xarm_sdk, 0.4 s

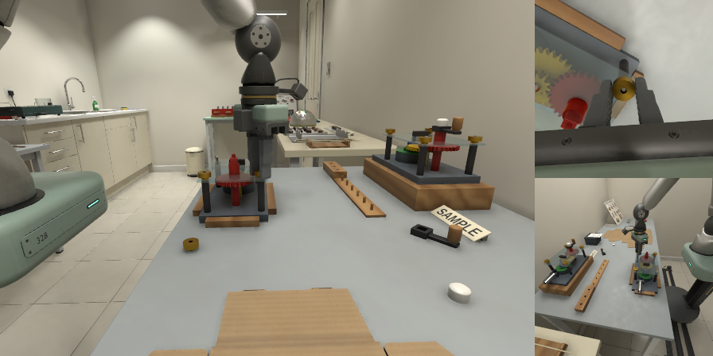R 466 99 898, -1 0 -100, 53 -85 0, 24. Base. Camera 451 -409 1029, 5 96 -28, 100 -6 -1
arm.set_servo_cartesian([466.4, 99.2, 897.9, -179.8, 0.3, 32.2])
arm.set_gripper_position(183)
base.move(0.0, 0.0, 0.0)

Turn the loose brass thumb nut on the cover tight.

arm.set_servo_cartesian([468.5, 99.7, 897.8, -180.3, 0.2, -22.6])
arm.set_gripper_position(114)
